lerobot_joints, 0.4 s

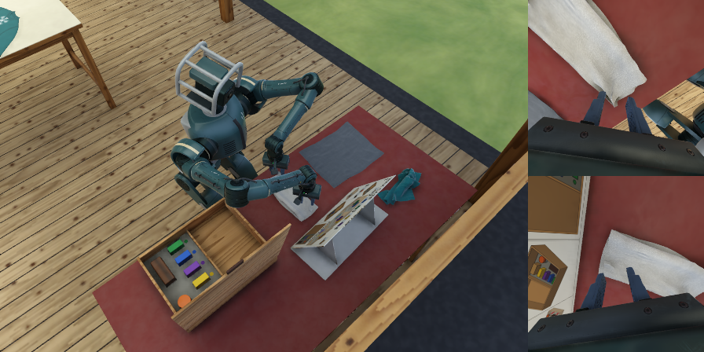R joints 110 17 -117 86 111 -68 -43, 501 -51 67, 4 5 -100, -97 -24 -5, 38. L joints 114 15 -109 121 -78 71 24, 316 20 65, 5 5 -100, -97 -24 -6, 37. Torso joints 288. Base. Camera 803 -847 1485, -31 48 -82, 86 50 -3
{"right_j1.pos": 110.3, "right_j2.pos": 17.4, "right_j3.pos": -116.7, "right_j4.pos": 86.2, "right_j5.pos": 111.0, "right_j6.pos": -68.4, "right_j7.pos": -42.7, "right_grip.pos": 34, "left_j1.pos": 113.9, "left_j2.pos": 14.8, "left_j3.pos": -109.2, "left_j4.pos": 120.7, "left_j5.pos": -77.9, "left_j6.pos": 71.2, "left_j7.pos": 24.1, "left_grip.pos": 33, "t1.pos": 288.0, "forward.pos": 0.0, "left.pos": 0.0, "turn_left.pos": 0.0}

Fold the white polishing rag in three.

{"right_j1.pos": 112.0, "right_j2.pos": 15.9, "right_j3.pos": -118.1, "right_j4.pos": 85.0, "right_j5.pos": 113.4, "right_j6.pos": -69.8, "right_j7.pos": -26.0, "right_grip.pos": 34, "left_j1.pos": 112.6, "left_j2.pos": 15.7, "left_j3.pos": -106.8, "left_j4.pos": 119.7, "left_j5.pos": -76.8, "left_j6.pos": 72.4, "left_j7.pos": 5.1, "left_grip.pos": 36, "t1.pos": 288.0, "forward.pos": -0.1, "left.pos": -0.1, "turn_left.pos": 0.0}
